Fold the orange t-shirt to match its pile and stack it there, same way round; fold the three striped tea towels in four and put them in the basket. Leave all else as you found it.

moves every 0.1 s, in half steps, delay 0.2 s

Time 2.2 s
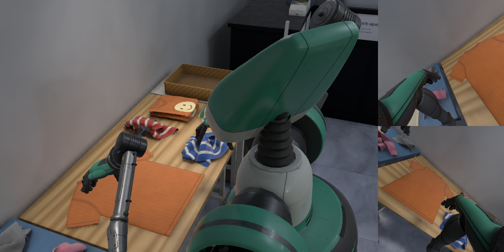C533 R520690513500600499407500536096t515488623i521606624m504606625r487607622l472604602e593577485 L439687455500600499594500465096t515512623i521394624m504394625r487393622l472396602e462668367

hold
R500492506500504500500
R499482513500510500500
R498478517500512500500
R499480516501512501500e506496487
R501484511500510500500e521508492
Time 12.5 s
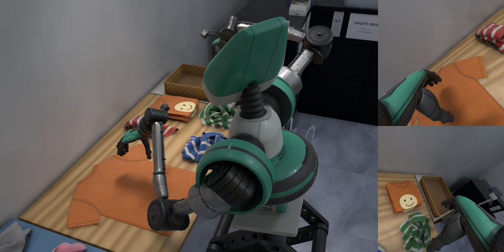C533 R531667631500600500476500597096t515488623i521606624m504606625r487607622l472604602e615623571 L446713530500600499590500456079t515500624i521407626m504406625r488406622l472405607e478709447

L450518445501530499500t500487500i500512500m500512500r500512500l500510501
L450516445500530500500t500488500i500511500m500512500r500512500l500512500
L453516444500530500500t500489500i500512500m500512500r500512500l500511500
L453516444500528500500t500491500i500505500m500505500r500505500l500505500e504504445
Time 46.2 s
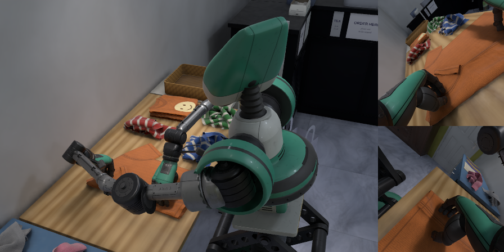C533 R480738500500600500462500408050t515514625i521579626m504579625r487579622l472581610e535681592 L419737525501600500446501416006t515464624i521443625m504443625r487442622l473440609e460681448

Rm500501500 L521504519500510500500
L525502517500508500500
L528502514500506500500
Ri500500499 L529500513500506500500
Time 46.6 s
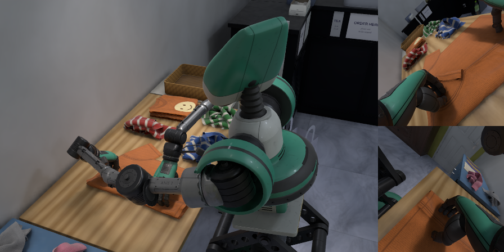C533 R480738500500600500462500408050t515514625i521579626m504580625r487579622l472581610e535681592 L423737530500600500440500420006t515464624i521443626m504442625r487442622l473440609e461680453

L529500513
L529500513500502500500
L529500513
L529500513
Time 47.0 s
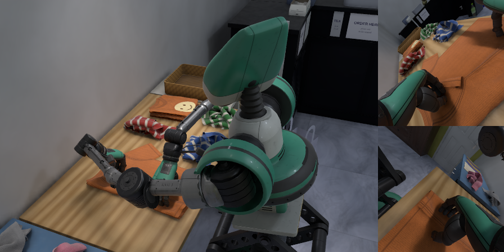C533 R480738500500600500462500408050t515514625i521579625m504580625r487579622l472581610e535681592 L429737533500600500438500422006t515464624i521443626m504442625r487442622l473440609e462682451

L529498513
Ri499499501 L529498513
L529500513
L529500513
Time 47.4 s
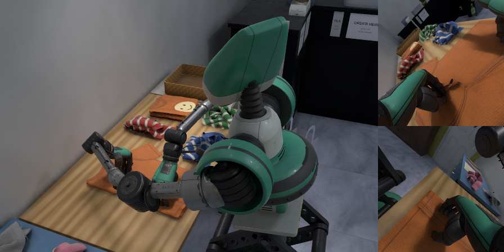C533 R480738500500600500462500408050t515514625i521579625m504580625r487579622l472581610e535681592 L436737536500600500437500422006t515464624i521443626m504442625r487442622l473440609e462685450

L529500513
Rm501500501 L529500513e498502496
L529498513e498500496
Ri501500500 L525492511501498499500
